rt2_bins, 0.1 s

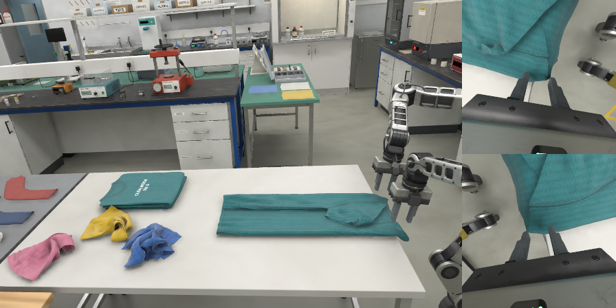R 440 -97 857, 14 0 -99, 99 2 14, 38. L 438 97 858, 14 0 -99, -99 -1 -14, 39. Base. Camera 849 1069 1571, 13 -90 -42, -99 -11 -8

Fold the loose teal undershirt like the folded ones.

0 124 128 131 129 115 128 152 124 128 130 129 114 128 152 128 128 128
